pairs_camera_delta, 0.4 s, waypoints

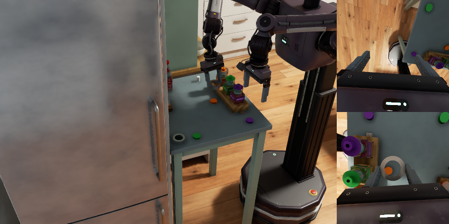R 231 -148 1903, 17 91 38, -87 32 -39, 57. L 347 -82 1521, 3 80 60, -42 -54 73, 110. Base. Camera 2058, -3 -80 -60

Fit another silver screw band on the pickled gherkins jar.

R: position x=+71 y=-61 z=+27 rotation rx=+1.4 ry=-22.6 rz=-15.6 grip=-10 | L: position x=+1 y=+0 z=+0 rotation rx=+0.0 ry=-0.1 rz=+0.0 | base forward=+0 left=+0 turn_left=+0.0
